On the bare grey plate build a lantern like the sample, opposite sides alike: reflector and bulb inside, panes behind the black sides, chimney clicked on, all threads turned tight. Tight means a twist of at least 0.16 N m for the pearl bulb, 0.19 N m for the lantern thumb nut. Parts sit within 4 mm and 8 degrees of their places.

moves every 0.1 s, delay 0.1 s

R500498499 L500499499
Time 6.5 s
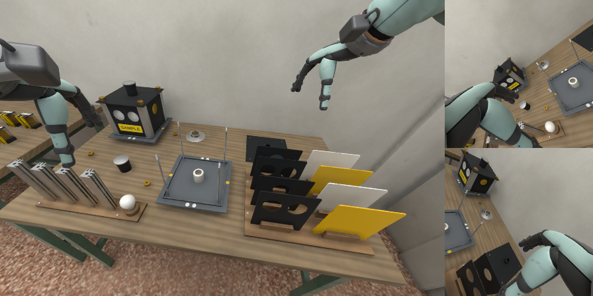C540 R549534337500600500478500598081t513490603i518589604m503590605e612512272 L447541301500600500522500402081t513510603i518411604m503410605e386513248 E487529

B500501498
B499504493
R499499498 B498508485
L498498497 B497512478
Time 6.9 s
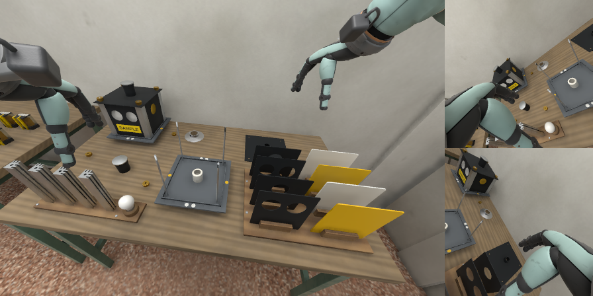C540 R549534337500600500478500598081t513490603i518589604m503590605e612512273 L447541301500600500522500402081t513510603i518411604m503410605e385513247 E487529

B496516471
B495520464
B494524457
B494527451
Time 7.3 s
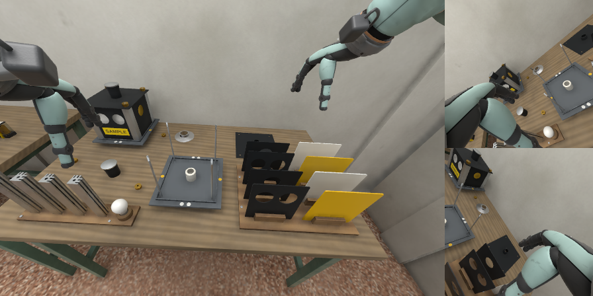C540 R549534337500600500478500598081t513490603i518589604m503590605e612512272 L447541301500600500522500402081t513510603i518411604m503410605e385513248 E487529

B493530445
R499498499 L499499499 B493533440
B492536435
B492539430
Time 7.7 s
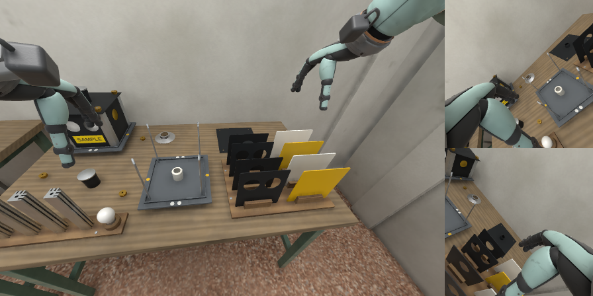C540 R549534337500600500478500598081t513490603i518589604m503590605e612512276 L447541301500600500522500402081t513510603i518411604m503410605e386513246 E487529

B492541427
B492543424
B491544421
B491544419
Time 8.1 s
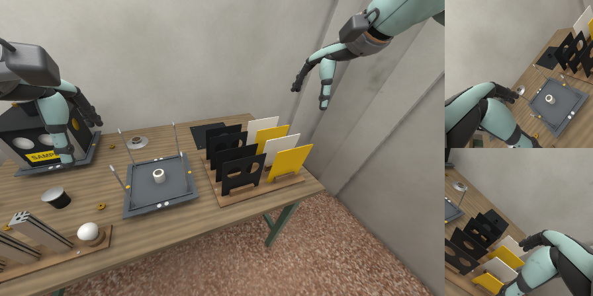C540 R549534337500600500478500598081t513490603i518589604m503590605e612512277 L447541301500600500522500402081t513510603i518411604m503410605e386514246 E487529

B491545418
B491546417
B491546417
B491546418
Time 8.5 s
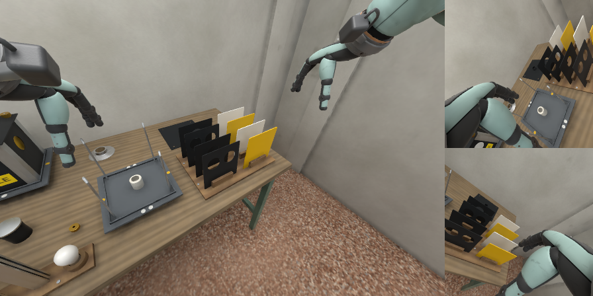C540 R549534337500600500478500598081t513490603i518589604m503590605e612512277 L447541301500600500522500402081t513510603i518411604m503410605e386513246 E487529

B491545420
B492543422
B492542424
B492540427
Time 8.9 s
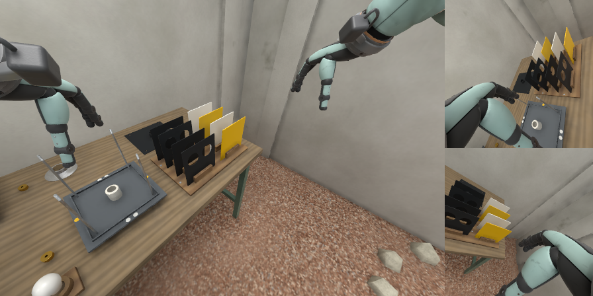C540 R549534337500600500478500598081t513490603i518589604m503590605e612512277 L447541301500600500522500402081t513510603i518411604m503410605e387514246 E487529

B492538432
B492536436
B493533441
B494529446
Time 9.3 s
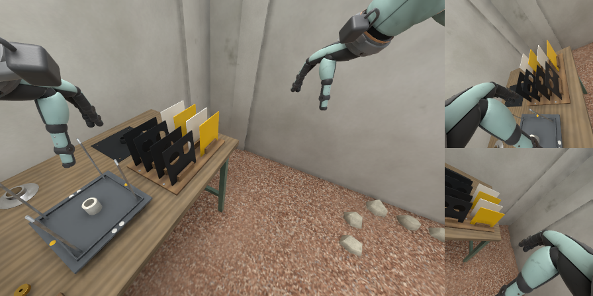C540 R549534337500600500478500598081t513490603i518589604m503590605e612512276 L447541301500600500522500402081t513510603i518411604m503410605e387514246 E487529

B494526453
B494523459
B495519465
B497515472
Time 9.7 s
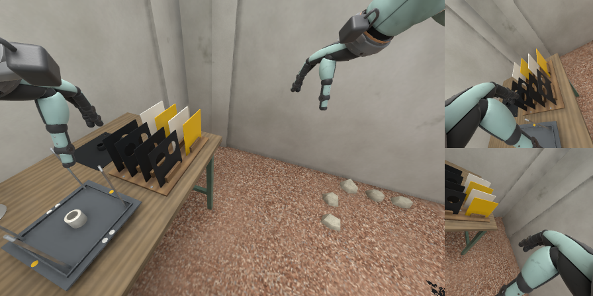C540 R549534337500600500478500598081t513490603i518589604m503590605e613512274 L448541301500600500522500402081t513510603i518411604m503410605e386513247 E487529

B498511479
B498507487
B499503494
hold
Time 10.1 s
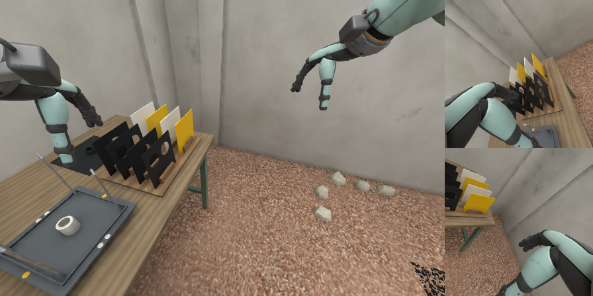C540 R549534337500600500478500598081t513490603i518589604m503590605e613512272 L448541301500600500522500402081t513510603i518411604m503410605e386513248 E487529

hold
hold
hold
hold
R508502498500504500500
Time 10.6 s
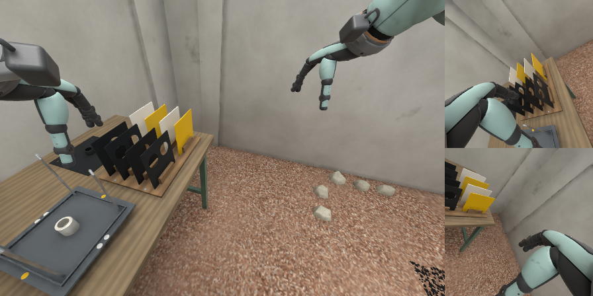C540 R549534337500600500478500598081t513490603i518589604m503590605e612512272 L447541301500600500522500402081t513510603i518411604m503410605e386513248 E487529

R519507498500509500500
R530512497500513500500
R538515497500517500500
R541516497500518499500
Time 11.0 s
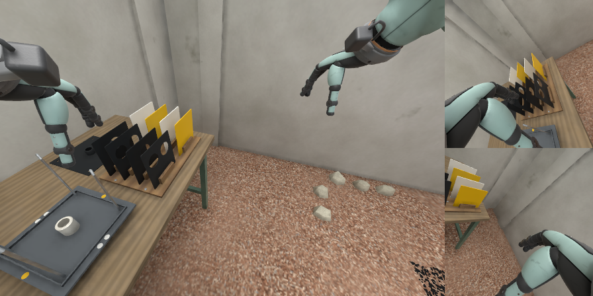C540 R555537337500600500487500599081t513490603i518589604m503590605e616515269 L448541301500600500522500402081t513510603i518411604m503410605e386513248 E487529

R540516497500518499500
R538515496500517499500
R534513497500516499500
R525510498500512499500
